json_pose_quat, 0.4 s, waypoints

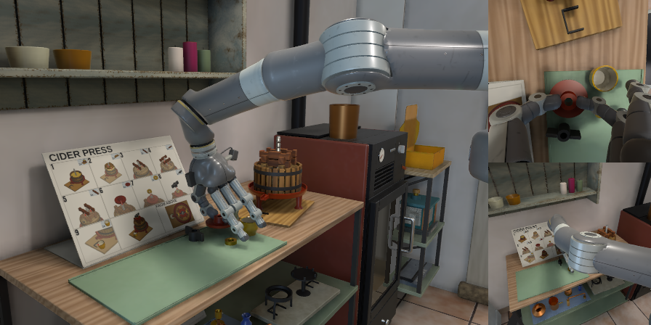R 671 250 39, -4 -25 -97, -100 0 4, 23, tips 0 -26 157, 30 106 171, 0 21 160, -30 106 172. Camera -27 891 381, 68 -70 -20, -72 -70 0
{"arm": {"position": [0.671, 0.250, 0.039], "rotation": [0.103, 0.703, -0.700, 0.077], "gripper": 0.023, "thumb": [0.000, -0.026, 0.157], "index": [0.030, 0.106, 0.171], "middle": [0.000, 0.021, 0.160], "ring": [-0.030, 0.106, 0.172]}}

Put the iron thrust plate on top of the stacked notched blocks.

{"arm": {"position": [0.672, 0.251, 0.063], "rotation": [0.103, 0.702, -0.700, 0.077], "gripper": 0.008, "thumb": [0.000, -0.018, 0.154], "index": [0.030, 0.099, 0.175], "middle": [0.000, 0.007, 0.153], "ring": [-0.030, 0.108, 0.170]}}
